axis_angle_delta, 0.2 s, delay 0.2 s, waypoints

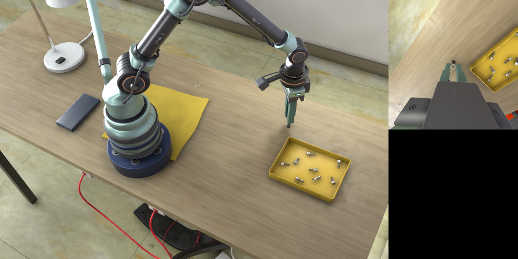R 414 -44 46, -1 0 -100, -11 -99 0, 15. Camera 76 -762 980, 7 63 -78, 97 -24 -11

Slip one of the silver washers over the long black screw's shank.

position: 0.1 -0.1 -0.4; gripper: 1.0
